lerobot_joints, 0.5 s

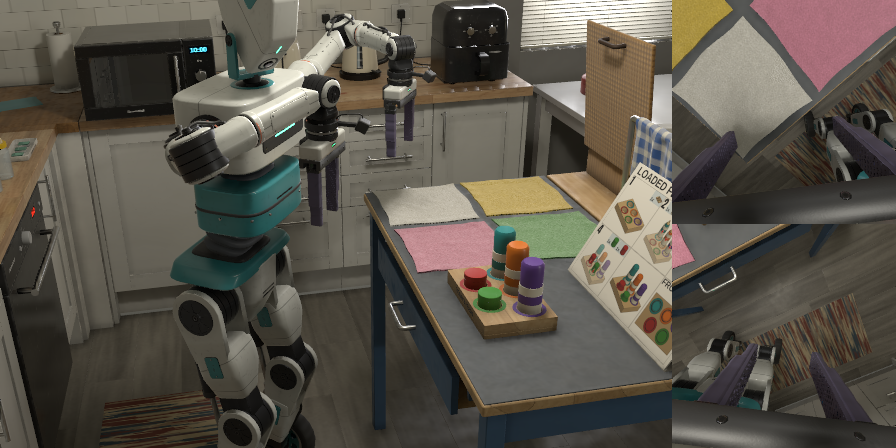R joints 117 53 -91 123 -64 98 -108, 337 -198 1108, -1 0 -100, 1 -100 0, 70. L joints 0 109 15 128 114 -90 41, 309 351 1075, 0 0 -100, 0 -100 0, 128. Torso joints 399. Base. Camera 984 -1559 1776, -38 83 -42, 91 40 -3
{"right_j1.pos": 116.8, "right_j2.pos": 52.6, "right_j3.pos": -90.5, "right_j4.pos": 123.2, "right_j5.pos": -64.3, "right_j6.pos": 98.2, "right_j7.pos": -108.4, "right_grip.pos": 54, "left_j1.pos": -0.1, "left_j2.pos": 108.5, "left_j3.pos": 15.2, "left_j4.pos": 128.5, "left_j5.pos": 113.7, "left_j6.pos": -89.6, "left_j7.pos": 40.9, "left_grip.pos": 100, "t1.pos": 398.9, "forward.pos": 0.0, "left.pos": 0.0, "turn_left.pos": 0.0}

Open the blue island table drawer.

{"right_j1.pos": 116.8, "right_j2.pos": 52.7, "right_j3.pos": -90.5, "right_j4.pos": 123.4, "right_j5.pos": -64.4, "right_j6.pos": 98.1, "right_j7.pos": -108.3, "right_grip.pos": 54, "left_j1.pos": -0.4, "left_j2.pos": 108.8, "left_j3.pos": 15.3, "left_j4.pos": 128.4, "left_j5.pos": 113.8, "left_j6.pos": -89.5, "left_j7.pos": 40.9, "left_grip.pos": 100, "t1.pos": 398.9, "forward.pos": -13.4, "left.pos": -2.1, "turn_left.pos": 17.0}
